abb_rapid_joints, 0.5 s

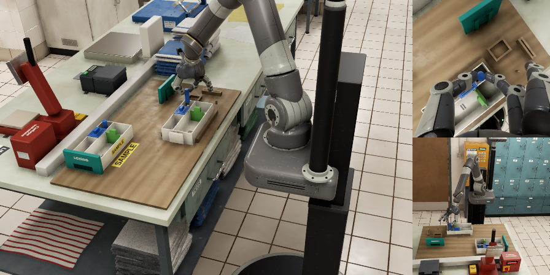R joints 40 22 8 115 -28 23 111, 539 -346 1016, 29 -29 -91, -67 -74 2, 12, tips 0 -19 175, 30 100 174, 0 16 177, -30 96 176. Torso joints 802. Base. Camera -147 1277 1946, 29 -78 -56, -95 -32 -5
MoveAbsJ [40.2,22.5,7.5,114.9,-28.0,23.4,111.4], vmax, fine, tool0;
g_MoveTo 12.0;
Set_thumb [0.0,-19.1,174.5];
Set_index [30.3,100.4,174.4];
Set_middle [0.0,16.2,176.9];
Set_ring [-30.3,96.2,176.0];
Set_torso [801.6];
Set_base [0.0,0.0,0.0];

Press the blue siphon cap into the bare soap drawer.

MoveAbsJ [39.8,24.4,6.7,115.3,-27.6,20.6,112.5], vmax, fine, tool0;
g_MoveTo 0.0;
Set_thumb [0.0,1.3,165.1];
Set_index [30.3,100.0,174.6];
Set_middle [0.0,-15.9,160.8];
Set_ring [-30.3,95.8,176.2];
